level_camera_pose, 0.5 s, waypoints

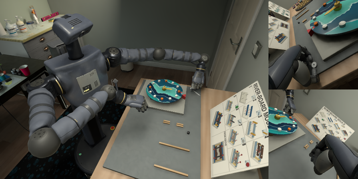R 13 610 566, 29 95 8, 96 -29 1, 0, tips 21 44 80, 17 47 124, 6 44 74, -10 40 66, -22 39 60. L 383 726 854, -10 99 4, 34 0 94, 15, tips 17 -26 106, 17 -68 108, 6 -43 74, -10 -40 66, -21 -39 60. Base. Camera 742, -3 64 77, 100 5 0
R503653391529595508596471501000t500500500i500500500m500500500r500500500l500500500 L596681464490599504534500594015t500500500i500500500m500500500r500500500l500500500 B500500500

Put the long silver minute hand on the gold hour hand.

Rl500500501 L596684463490599504535500594015i500501500l500500499
